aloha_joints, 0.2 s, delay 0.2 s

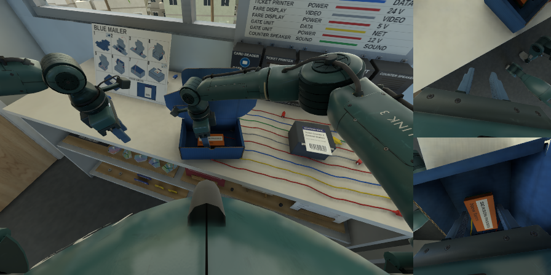R joints 89 0 -113 66 95 -78 -25, 496 -2 788, 0 -18 -98, 100 2 -1, 64. L joints 114 60 -122 116 94 -65 -9, 432 249 890, 13 -13 -98, -87 -49 -5, 36. Torso joints 334. Base. Head 0 50. Camera 106 0 1258, 64 0 -77, 0 -100 0
[1.987, 1.056, -2.123, 2.023, 1.647, -1.135, -0.151, 0.33, 1.559, -0.003, -1.973, 1.157, 1.654, -1.367, -0.434, 0.58, 0.334, 0.000, 0.000, 0.000, 0.000, 0.872]

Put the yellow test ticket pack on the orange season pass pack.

[1.988, 1.056, -2.123, 2.024, 1.647, -1.135, -0.151, 0.33, 1.574, 0.005, -1.963, 1.176, 1.658, -1.375, -0.425, 0.64, 0.335, 0.000, 0.000, 0.000, -0.001, 0.871]
